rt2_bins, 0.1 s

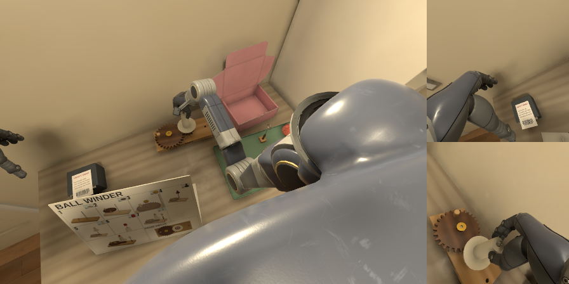R 552 -181 178, 0 1 -100, 96 28 0, 24, tips 15 26 124, 24 65 125, 7 66 125, -10 43 56, -22 42 51. L 508 289 390, 0 0 -100, -100 0 0, 96, tips 15 12 123, 21 -106 124, 4 -106 125, -13 -107 122, -28 -104 102. Base. Head -33 62. Camera 88 -34 795, 39 -26 -88, -55 -84 0

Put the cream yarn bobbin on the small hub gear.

0 128 128 128 128 128 128 230 128 124 129 128 130 129 128 130 129 128 128 128 128 128 128 128 128 128 128 128 128 0 128 128 128 128 128 128 128 128 128 128 128 128 128 128 128 128 128 128 128 128
